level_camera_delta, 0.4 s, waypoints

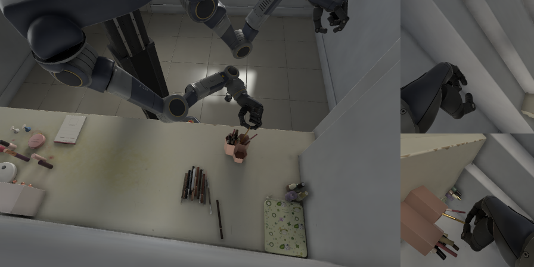R 154 706 372, -17 8 -98, 97 20 -15, 0, tips 17 38 106, 19 53 108, 7 45 65, -10 43 58, -22 41 52. L 404 473 597, 35 82 -45, -50 57 65, 10, tips 17 -29 107, 18 -65 108, 7 -44 74, -10 -40 66, -22 -39 59. Camera 841, -5 89 45, 100 5 0

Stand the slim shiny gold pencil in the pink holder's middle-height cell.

R500504499500500500500t500503498i500497498m500500500r500500500l500500500 L500500500500500500501t500500501i500500500m500500500l500500500
